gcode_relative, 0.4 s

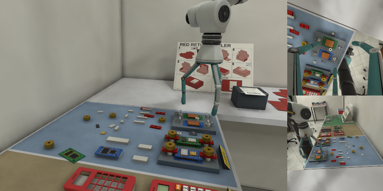R 239 -346 72, 0 1 -100, -98 18 0, 131, tips 0 -70 200, 63 36 200, -62 36 200. Base. Camera 308 315 298, 21 -93 -30, -97 -22 2

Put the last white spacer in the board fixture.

G91 G1 X10.6 Y15.9 Z0.0 A-0.3 B0.1 C-11.1 S96.8
M100 (thumb) 0.0 16.5 0.0
M100 (index) -11.4 -7.3 -0.1
M100 (middle) 13.6 -8.3 -0.1
